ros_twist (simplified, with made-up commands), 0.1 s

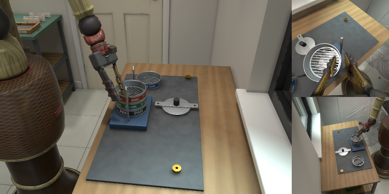R 467 9 145, 39 -31 -87, -58 -81 3, 30. Base. Camera 696 -813 709, -12 81 -57, 99 13 -3

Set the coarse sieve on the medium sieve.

twist: {linear: {x: 0.002, y: 0.001, z: 0.104}, angular: {x: 0.00, y: 0.00, z: 0.00}}
gripper: {position: 0.030}
cmd_vel: {linear: {x: 0.000, y: 0.000}, angular: {z: 0.00}}
